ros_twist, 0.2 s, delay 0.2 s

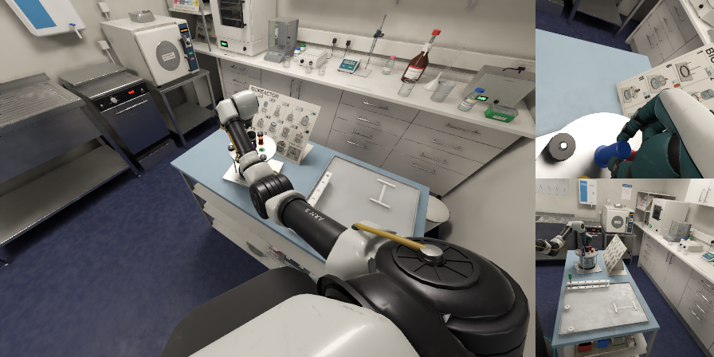R 688 -204 210, -1 -1 -100, 99 -14 0, 7, tips 15 31 124, 16 61 126, 6 45 62, -11 43 56, -22 42 51. Base. Head -25 50. Camera 63 -36 688, 58 -27 -77, -42 -91 0

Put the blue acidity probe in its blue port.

twist: {linear: {x: -0.001, y: -0.003, z: 0.001}, angular: {x: 0.00, y: 0.00, z: 0.00}}
gripper: {position: 0.000}
thumb: {thumb_x: 0.000, thumb_y: 0.000, thumb_z: 0.000}
index: {index_x: 0.000, index_y: 0.000, index_z: 0.000}
middle: {middle_x: 0.000, middle_y: 0.000, middle_z: 0.000}
ring: {ring_x: 0.000, ring_y: 0.000, ring_z: 0.000}
little: {little_x: 0.000, little_y: 0.000, little_z: 0.000}
cmd_vel: {linear: {x: 0.000, y: 0.000}, angular: {z: 0.00}}
head: {pan: 0.00, tilt: 0.00}
